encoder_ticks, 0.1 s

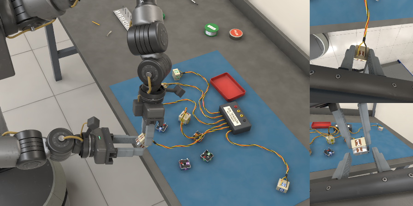R joints 72 -22 -91 58 -6 -10 -124, 528 401 94, 29 93 -22, 93 -21 31, 48. L joints -36 125 25 106 -44 20 34, 528 432 114, 27 -22 -94, 93 -21 32, 28. Torso joints 653. Camera 1160 91 1061, -58 33 -75, 46 89 4
2865,1803,1009,2713,1982,1936,632,48,1633,3474,2333,3259,1548,2278,2431,28,653

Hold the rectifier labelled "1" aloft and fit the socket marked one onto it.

2865,1803,1009,2713,1982,1939,632,48,1634,3474,2333,3259,1548,2278,2431,0,653
